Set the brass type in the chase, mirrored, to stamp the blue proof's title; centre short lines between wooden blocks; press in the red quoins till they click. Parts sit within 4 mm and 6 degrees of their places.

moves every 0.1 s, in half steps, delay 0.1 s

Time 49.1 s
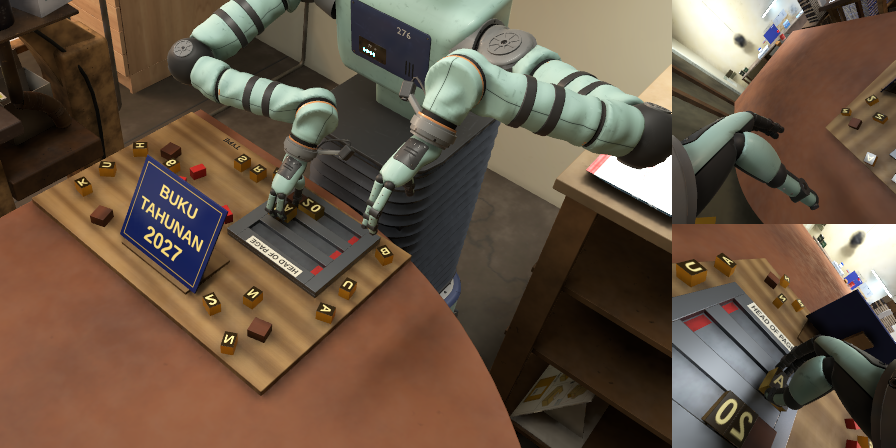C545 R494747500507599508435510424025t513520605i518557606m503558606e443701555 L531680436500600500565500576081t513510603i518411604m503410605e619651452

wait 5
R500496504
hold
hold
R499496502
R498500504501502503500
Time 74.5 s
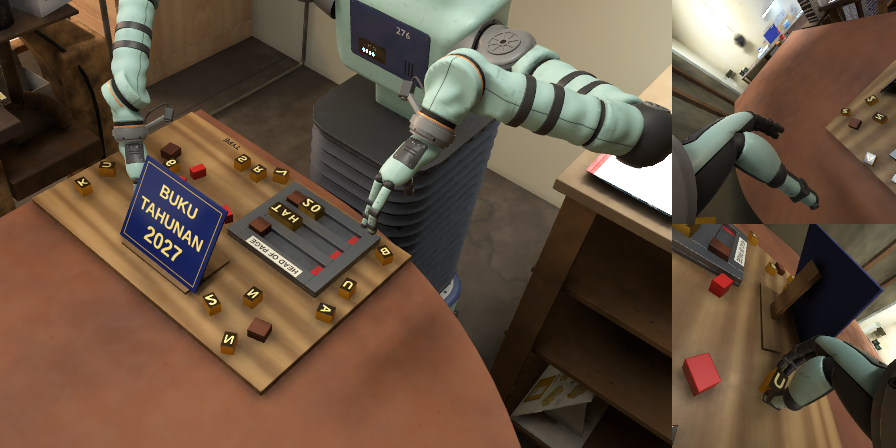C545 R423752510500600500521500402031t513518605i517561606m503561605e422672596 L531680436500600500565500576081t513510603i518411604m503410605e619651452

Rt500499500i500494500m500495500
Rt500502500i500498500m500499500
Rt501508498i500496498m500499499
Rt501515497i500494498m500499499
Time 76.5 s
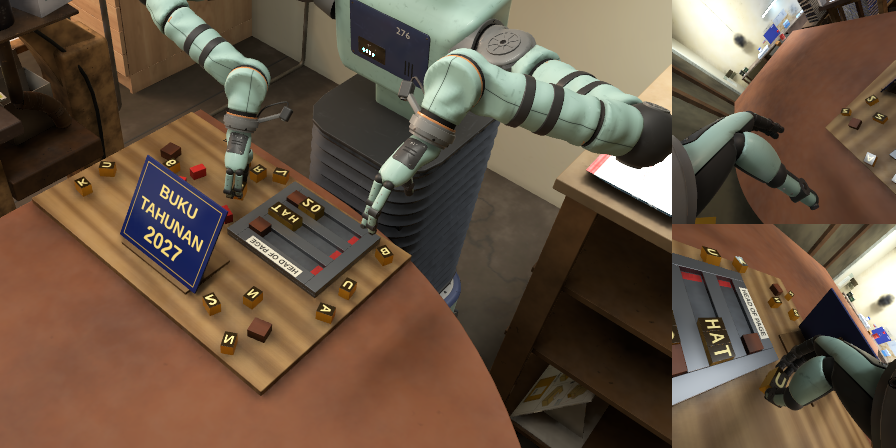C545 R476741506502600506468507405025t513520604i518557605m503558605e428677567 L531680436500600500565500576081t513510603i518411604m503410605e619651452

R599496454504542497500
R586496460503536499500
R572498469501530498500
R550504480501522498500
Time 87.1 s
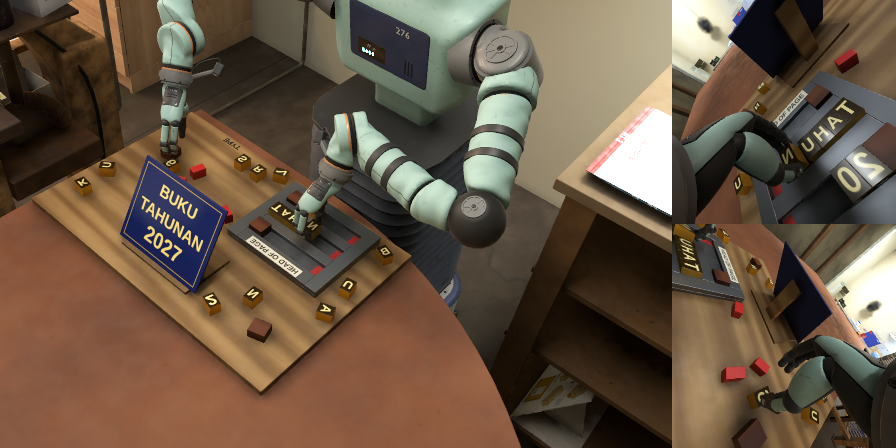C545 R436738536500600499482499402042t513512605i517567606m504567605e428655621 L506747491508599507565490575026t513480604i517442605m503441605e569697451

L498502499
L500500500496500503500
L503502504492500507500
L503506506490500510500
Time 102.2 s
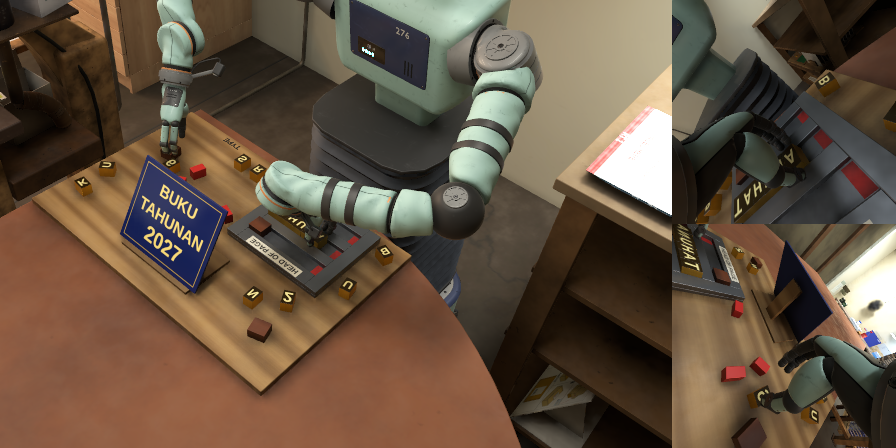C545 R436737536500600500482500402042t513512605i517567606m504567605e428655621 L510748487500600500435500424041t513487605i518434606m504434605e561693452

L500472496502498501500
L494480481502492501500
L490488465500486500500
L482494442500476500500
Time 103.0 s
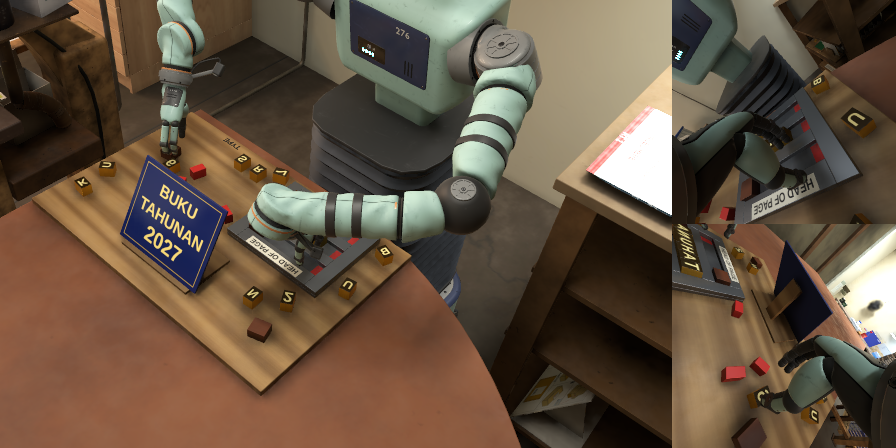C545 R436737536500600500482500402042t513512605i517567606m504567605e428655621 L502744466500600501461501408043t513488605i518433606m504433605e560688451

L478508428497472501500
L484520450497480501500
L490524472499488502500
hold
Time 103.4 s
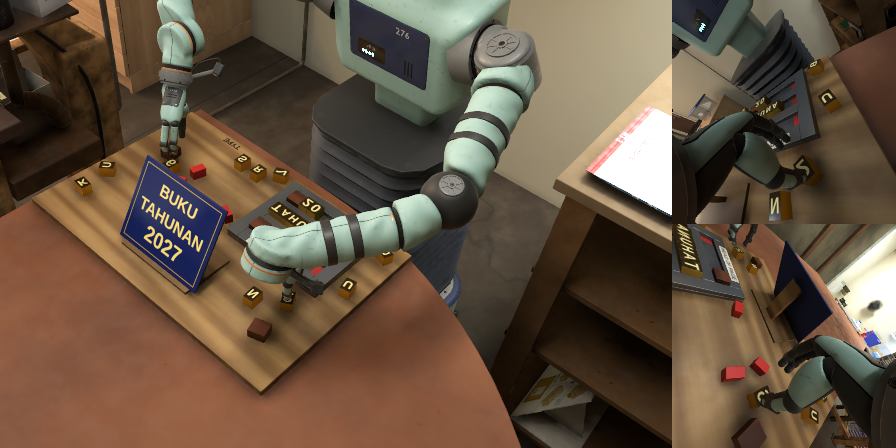C545 R436737536500600500482500402042t513512605i517567606m504567605e428655621 L497747452500600501478501402043t513488605i518433606m504433605e555690453

L503502499
L504498500
hold
L502500501t500494500i500504500m500504500
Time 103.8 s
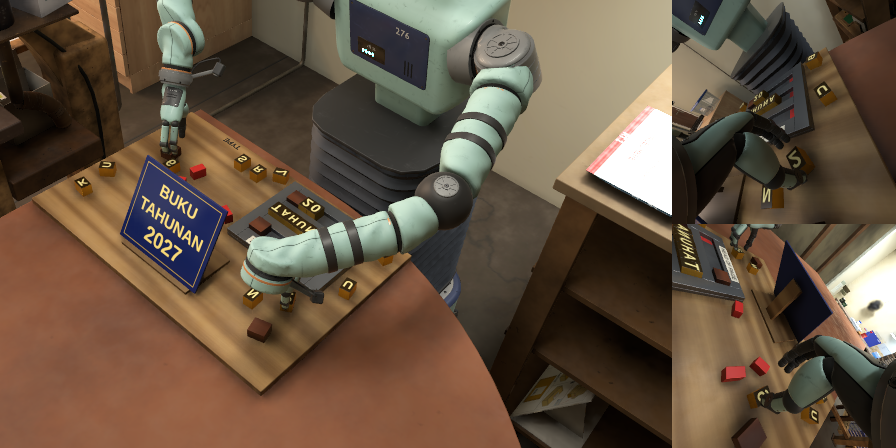C545 R436737536500600500482500402042t513512605i517567606m504567605e428655621 L497749451500600501480501402043t513488605i518433606m504433605e555690453

L502512501498498499500t500493500i500505500m500505500
L502520501i500506500m500505500
L504512502497498501500t500495500i500506500m500505500
Lt500495500i500507500m500505500
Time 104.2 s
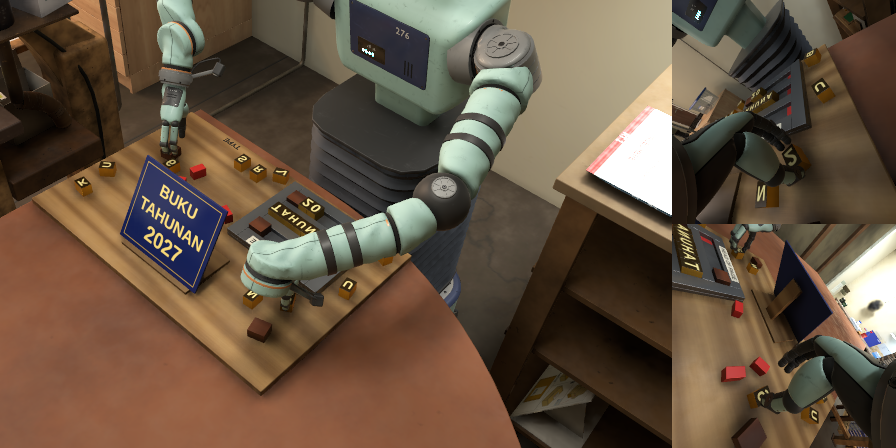C545 R436738536500600500482500402042t513512605i517567606m504567605e428655621 L497752451500600500481500402032t513482605i518438606m504438605e555692454

L504498502500500500500i500507500m500505500
L502498501t500501500i500501500m500505500
Lt501495499i499504499m500501500
Lt501489497i499507498m500502499
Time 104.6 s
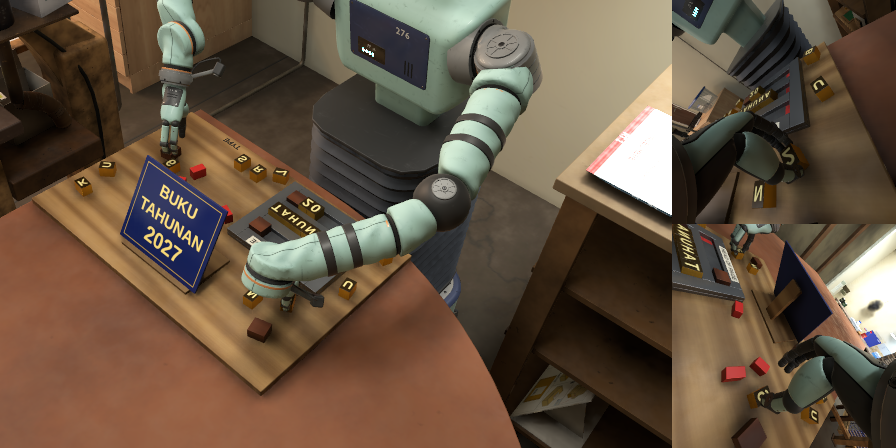C545 R436737536500600500482500402042t513512605i517567606m504567605e428655621 L497752451500600499481499402028t512482605i518442606m504442606e555692454

L504496500t501483495i499510497m500502498
L504488502t501484496m500503498
L504466502i500511497m500505498
L504446505
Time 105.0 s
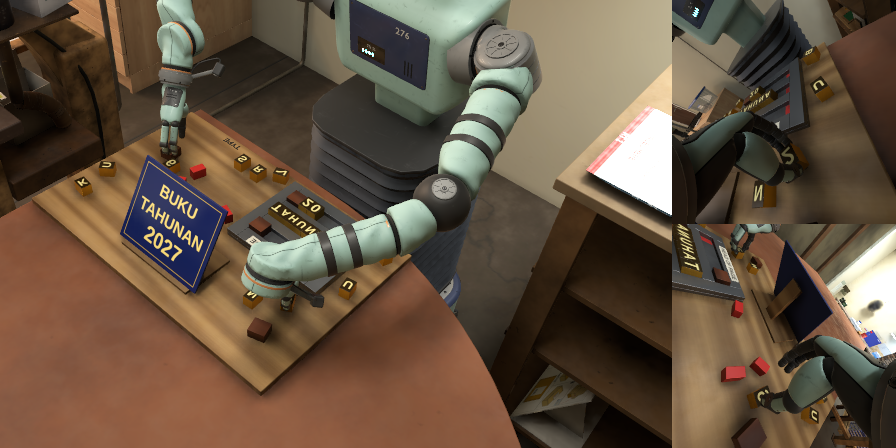C545 R436738536500600500482500402042t513512605i517567606m504567605e428655621 L497751451501600499481499402026t512479604i518442606m504441605e556690453

L510444519499506502500
L516456541497512501500
L523476565497518501500e523488487
L530492587497524501500
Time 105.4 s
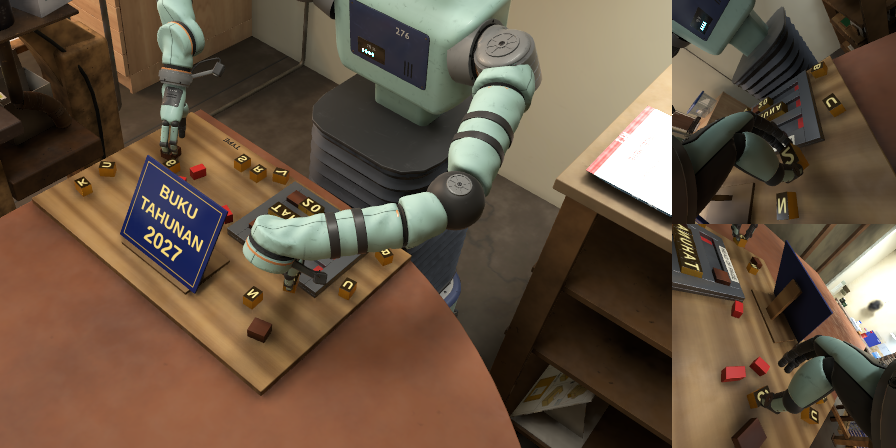C545 R436737536500600500482500402042t513512605i517567606m504567605e428655621 L499741457500600497475497403025t512480604i518442606m504441605e561686450

L536498604497530501500
L540498613496532503500
L540500618496534503500
L540498613496532503500
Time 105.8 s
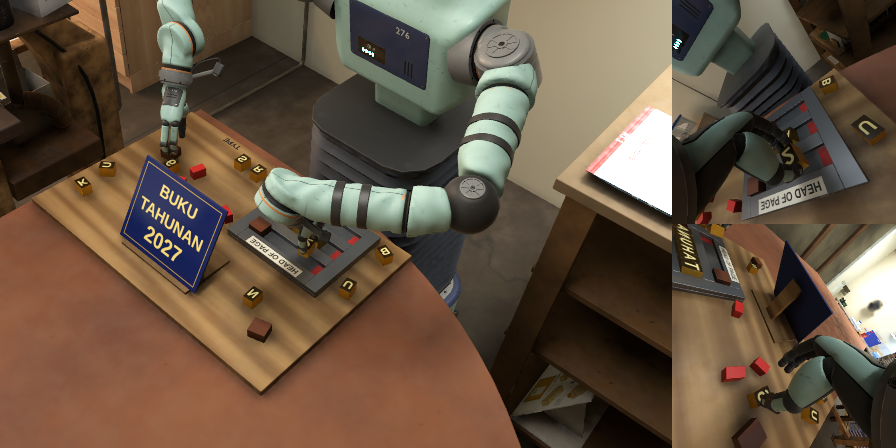C545 R436737536500600500482500402042t513512605i517567606m504567605e428655621 L506741480497600494454493412025t512480604i518442606m504441605e564688449

L535498599497528501500
L527500579499522502500
L520508555499516502500
L514516533500510500500
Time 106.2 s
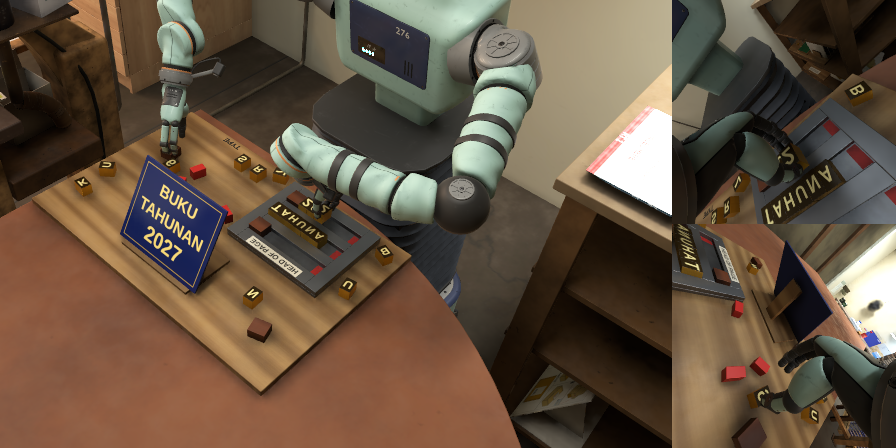C545 R436737536500600500482500402042t513512605i517567606m504567605e428655621 L513741500493599491438489423025t512480604i518442606m504441605e560690451

L507522516
L504524505
hold
L503500499
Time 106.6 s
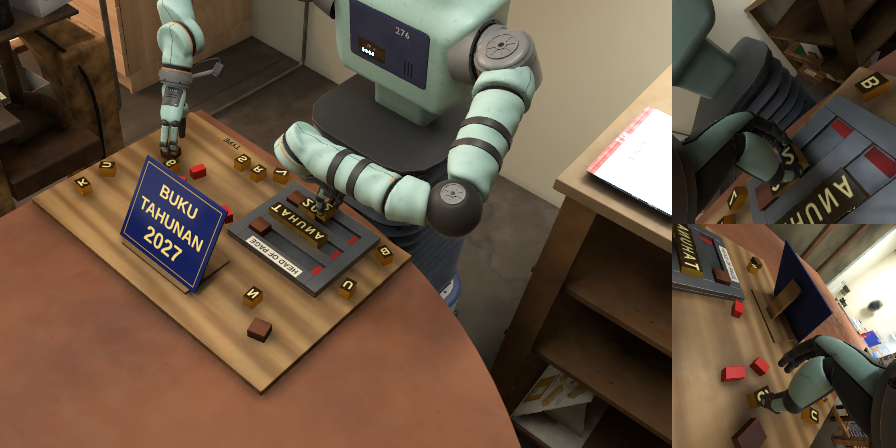C545 R436738536500600500482500402042t513512605i517567606m504567605e428655621 L514746503494599492435490424025t512480604i518442606m504441605e560694453

hold
L502498501
hold
L500502500499500502500
L499504502497498501500
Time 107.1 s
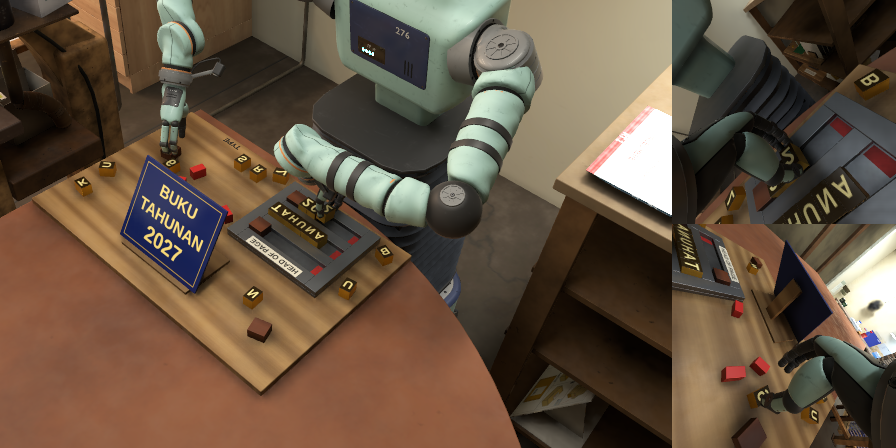C545 R436737536500600500482500402042t513512605i517567606m504567605e428655621 L513747503493599492435489424025t512480604i518442606m504441605e560694453

L503504504
L504502502501500498500
L500502500506500494500
L496506498509500491500
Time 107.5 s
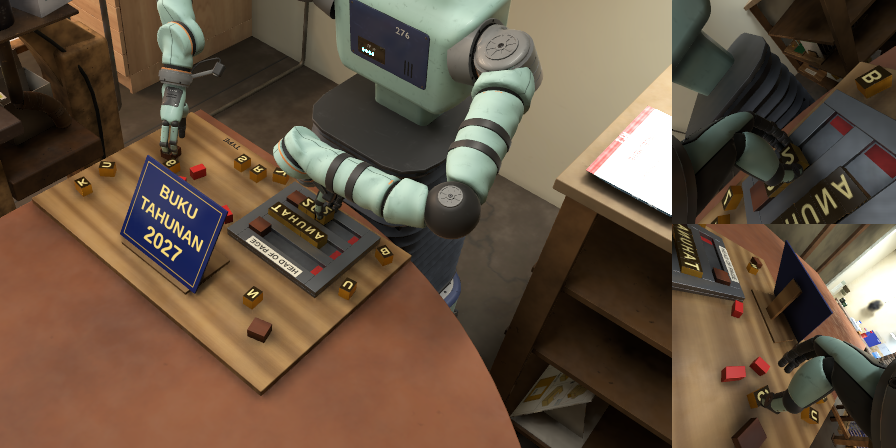C545 R436737536500600500482500402042t513512605i517567606m504567605e428655621 L513748503496600493436492424025t512480604i518442606m504441605e559695454

L498506499511500492500
L498504499507500495500
hold
hold
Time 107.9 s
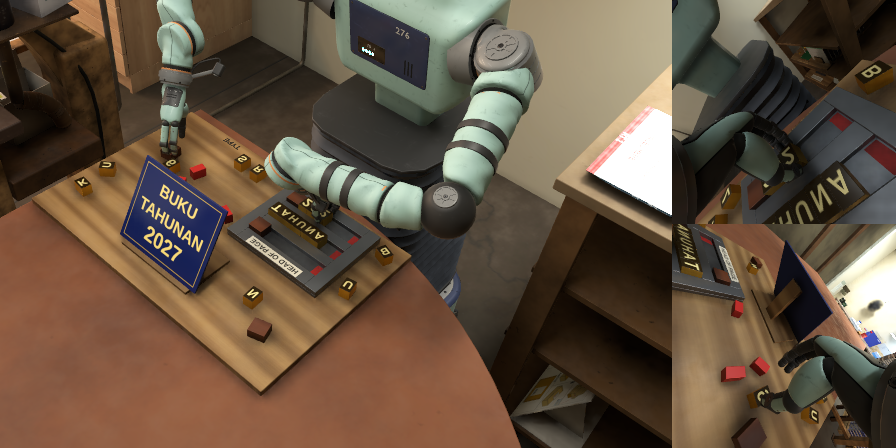C545 R436737536500600500482500402042t513512605i517567606m504567605e428655621 L512750503500600498436499424025t512480604i518442606m504441605e558696454

Lt502488497i499509498m500504499
L502500501500500500500t501495499i500503499m500501499
Lt500501500i500499500m500499500
L503496499t500501500i500499500
Lt500502500i500498500m500498500
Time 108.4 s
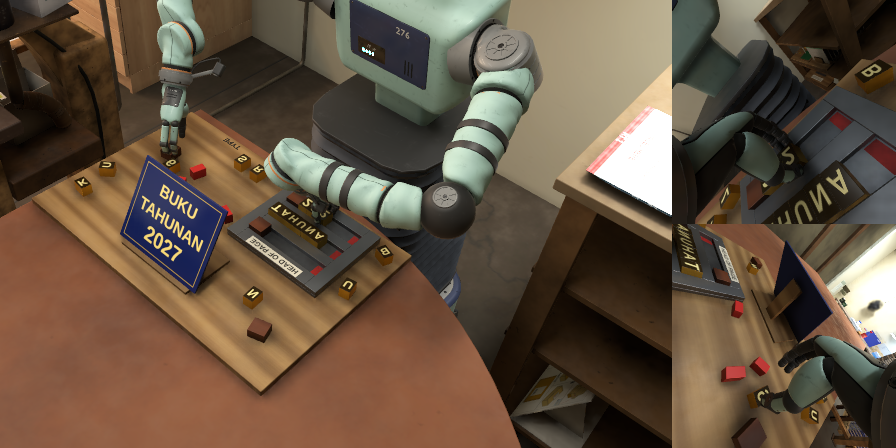C545 R436737536500600500482500402042t513512605i517567606m504567605e428655621 L512750503500600498436499424028t513481604i518441606m504440605e558696455

L502494501t500502500i500498500m500497500
L502490501t500505500i500494500m500495500
L503484499t500504500m500496500
L503476499i500497500m500498500
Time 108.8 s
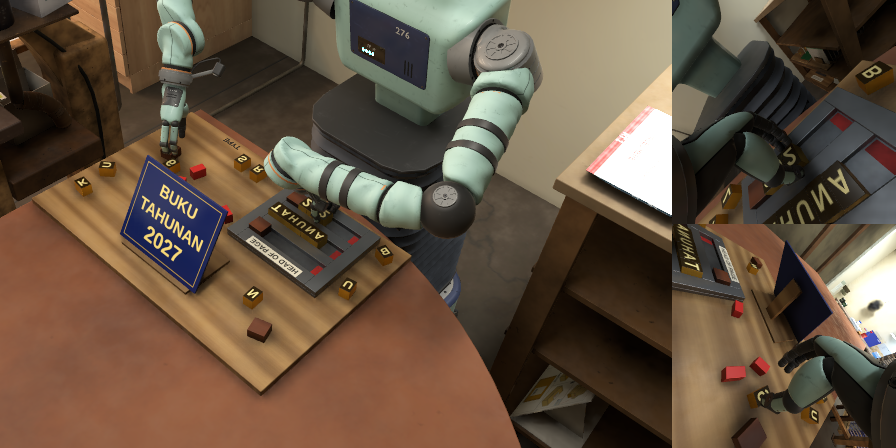C545 R436737536500600500482500402042t513512605i517567606m504567605e428655621 L512749503500600498435499424035t513484604i518437606m504437605e558695454

L504472500500498500500
L512476495500490500500
L521484487502478501500
L537492475502460501500
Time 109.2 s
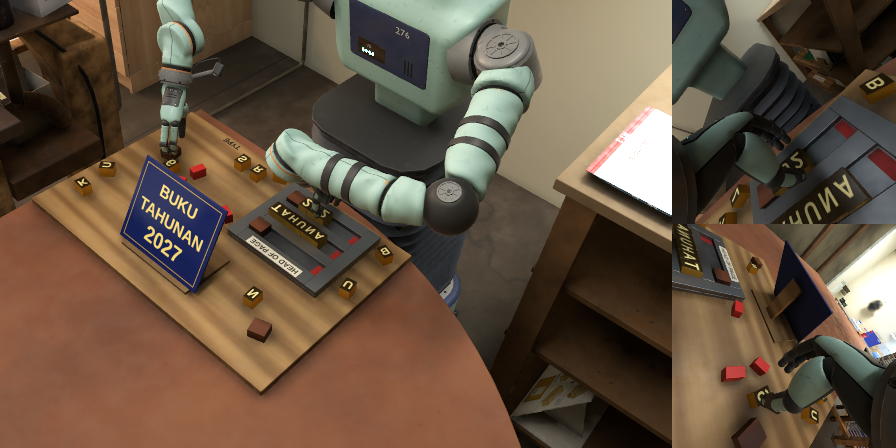C545 R436738536500600500482500402042t513512605i517567606m504567605e428655621 L514744502500600498440499420038t512486604i518435606m504435605e562692451

L551498466500444500500
R504496500500500500500 L562498459502432501500
L566498454502424501500
L569498453503422499500
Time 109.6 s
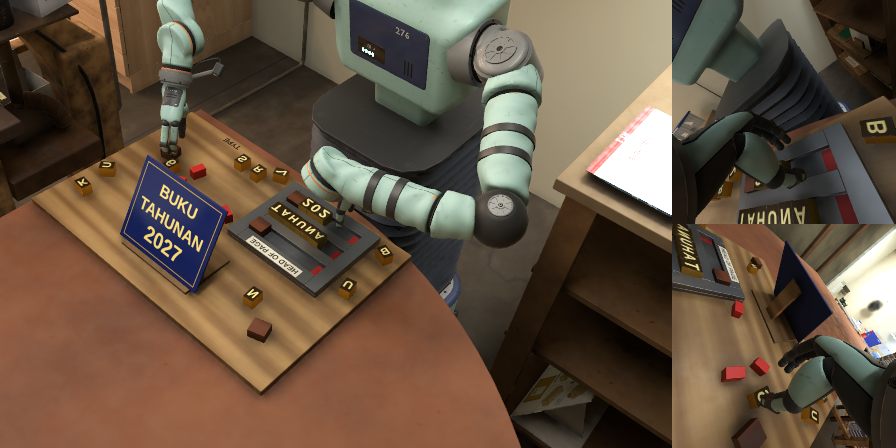C545 R436737536500600500482500402042t513512605i517567606m504567605e428655621 L525744494500600499482499402038t512486604i518435606m504435605e589692446

L567500453502424501500
L559502459500434500500
L547506469500446500500
L533518477500462500500
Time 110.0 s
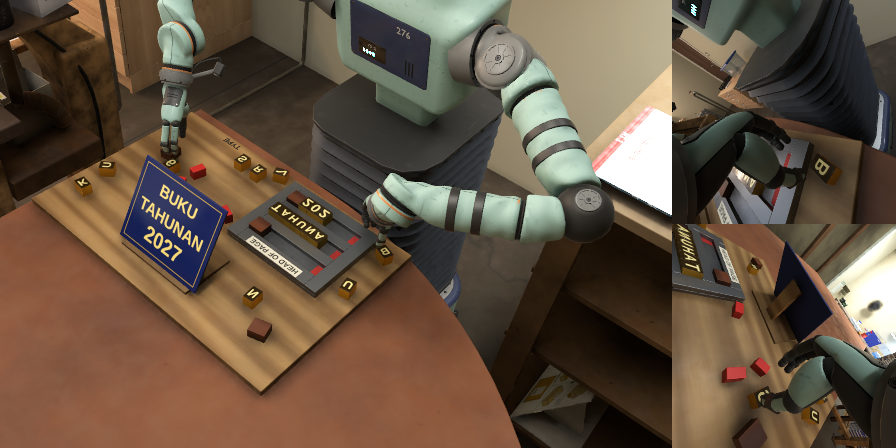C545 R436737536500600500482500402042t513512605i517567606m504567605e428655621 L539744484500600500535500406038t512486604i518435606m504435605e616685450

R500498500 L521526487500478500500
L510516494500490500500
L504504497500496500500
L502498501
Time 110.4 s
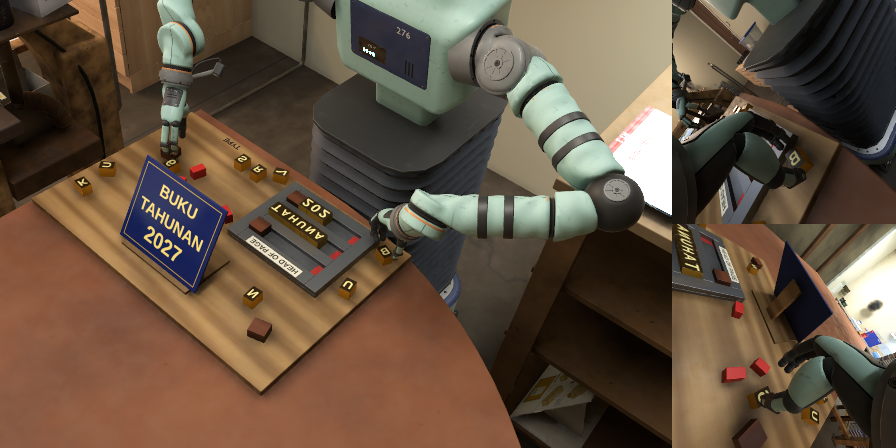C545 R436737536500600500482500402042t513512605i517567606m504567605e428655621 L543749481500600500550500413038t512486604i518435606m504435605e621685452

hold
hold
hold
L499498502
L498498504
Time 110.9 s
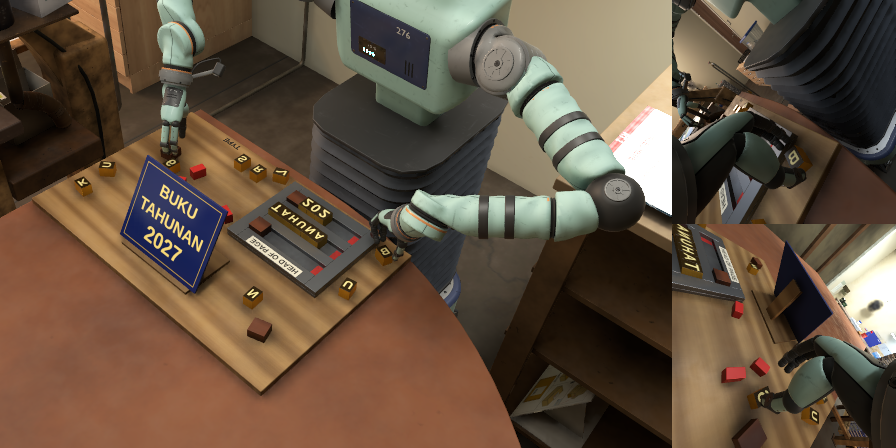C545 R436737536500600500482500402042t513512605i517567606m504567605e428655621 L542749481500600500550500413038t512486604i518435606m504435605e621685452

hold
hold
hold
L500500500
L500502500
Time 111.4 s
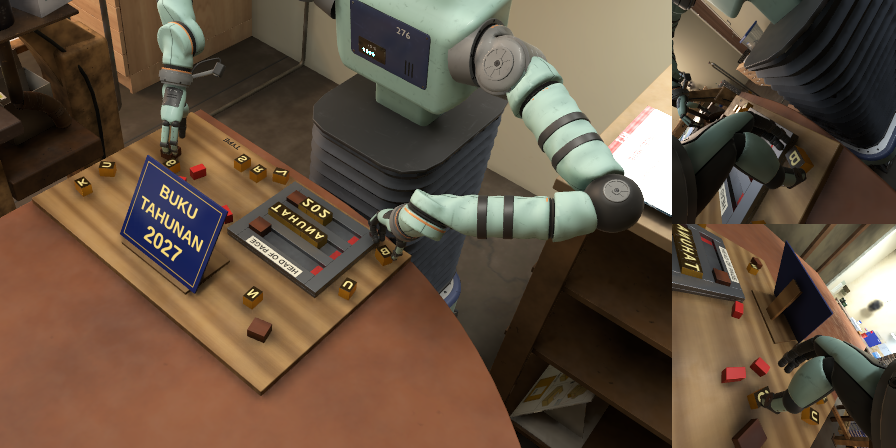C545 R436737536500600500482500402042t513512605i517567606m504567605e428655621 L542749482500600500550500413038t512486604i518435606m504435605e621686452

L502510501
L502518501
L502512501
hold
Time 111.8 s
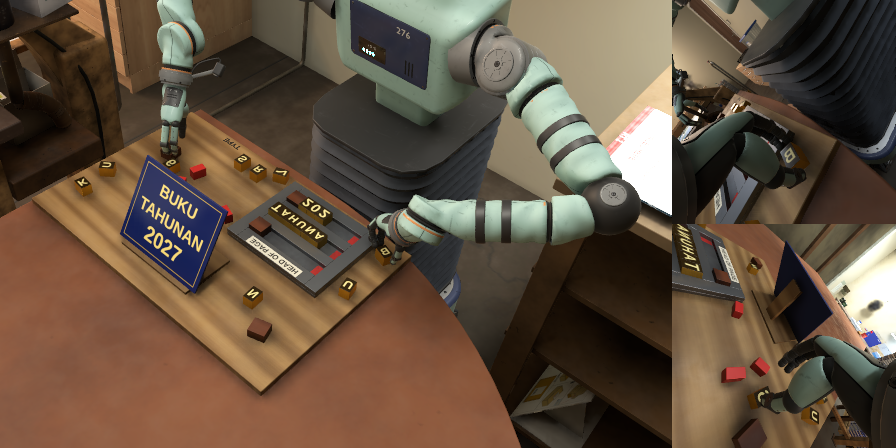C545 R436737536500600500482500402042t513512605i517567606m504567605e428655621 L542752481500600500550500413038t512486604i518435606m504435605e621687453

hold
L501498503t500496500i499504499m500502500
L502500501t500494500i499507499m500505500
L502500501
Lt500495500i500502500m500505500
Lt500496500i500498500m500505500
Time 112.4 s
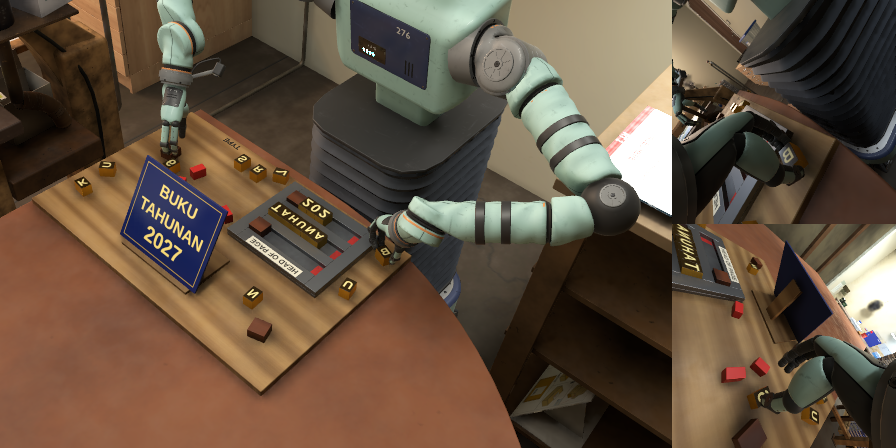C545 R436737536500600500482500402042t513512605i517567606m504567605e428655621 L542752482500600500550500413029t513481605i517441605m504440605e620688453

L502498501t500501500m500505500
Lt500496499i500503500m500501500
Lt501491498i500507499m500502499
Lt501485496i500510498m500502498
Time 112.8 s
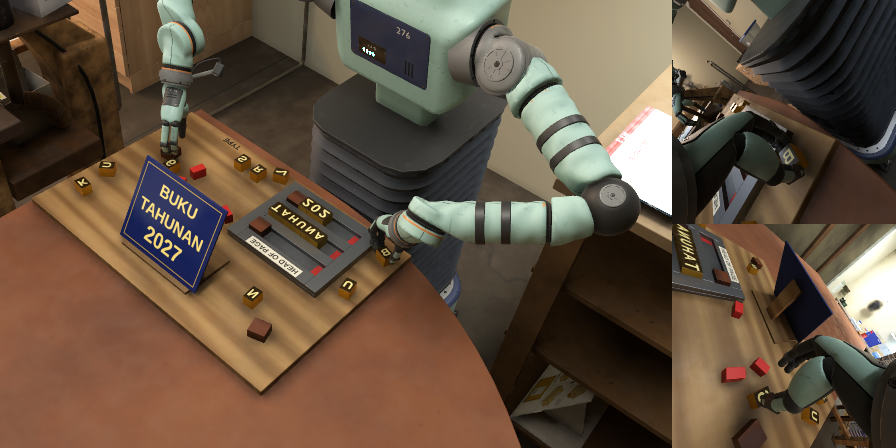C545 R436737536500600500482500402042t513512605i517567606m504567605e428655621 L542752482500600500550500413028t513481605i518440605m504442606e621688453

L502492501m500503498
L501470503t501486497m500505499
L499450502i500508498m500505499
L489444503498490499500
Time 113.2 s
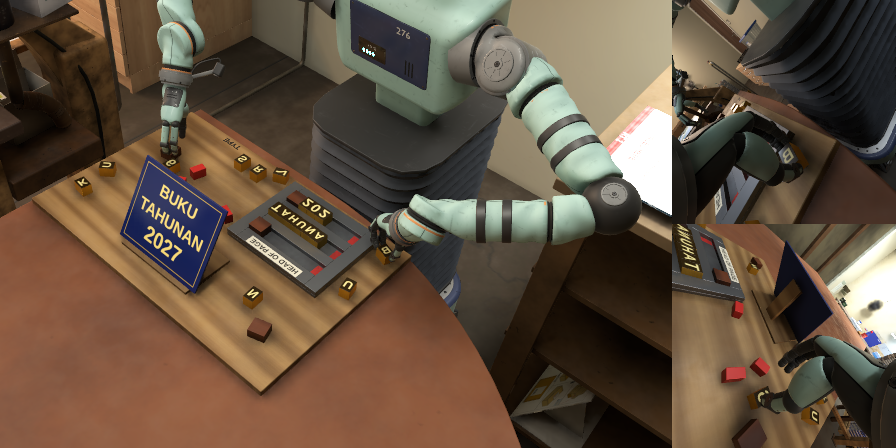C545 R436737536500600500482500402042t513512605i517567606m504567605e428655621 L542748482500600500550500413026t513479604i518441605m504441605e621684452

L477452505498476499500
L459472507498458499500
L442490509498442499500
L429496513499428497500e459538491
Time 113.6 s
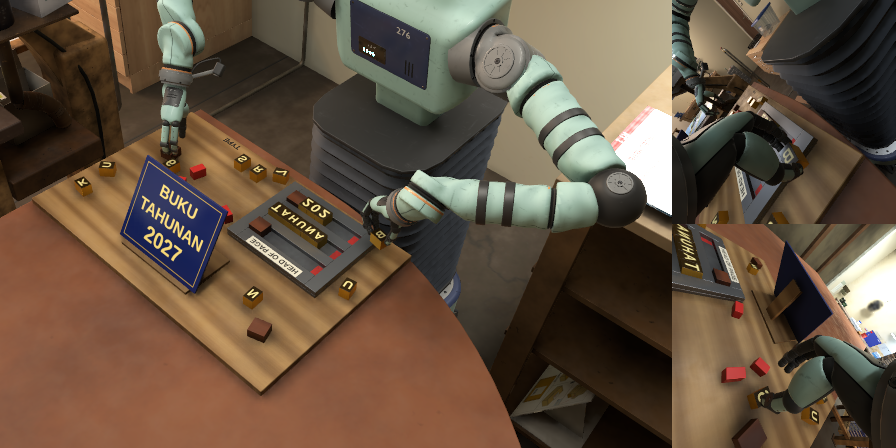C545 R436737536500600500482500402042t513512605i517567606m504567605e428655621 L535741482502600498569498428026t513479604i518441605m504441605e618683450

L422498514497422496500
L417498514496418498500
L414496515498416499500
L414494515498416499500
